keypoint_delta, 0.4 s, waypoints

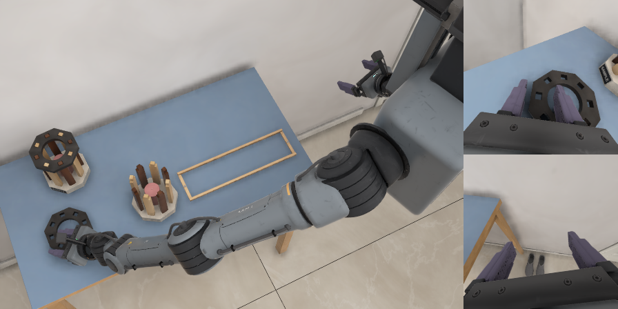R 396 1366 950, -44 62 65, 75 -15 65, 94. L -449 1466 452, -77 59 25, 31 0 95, 49. Base. Camera 1493, 2 90 45, 100 -2 0

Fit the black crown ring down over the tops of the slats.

R500500500 L499507500499500500499500500 B500500500
